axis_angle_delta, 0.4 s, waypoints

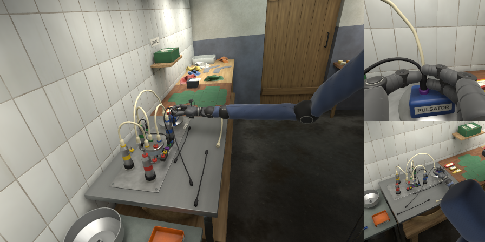R 833 -953 137, 88 -47 0, -46 -88 -10, 3, tips 0 -16 159, 15 3 160, -15 14 161. Base. Camera 883 288 701, -8 -88 -47, -98 15 -12

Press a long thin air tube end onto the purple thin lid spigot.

position: 0.2 -0.2 -0.4; rotation: 0.99 -0.10 0.04 0.1; gripper: 0.0; thumb: 0.0 0.6 -0.2; index: 0.0 -0.3 -0.2; middle: 0.0 -0.6 -0.2
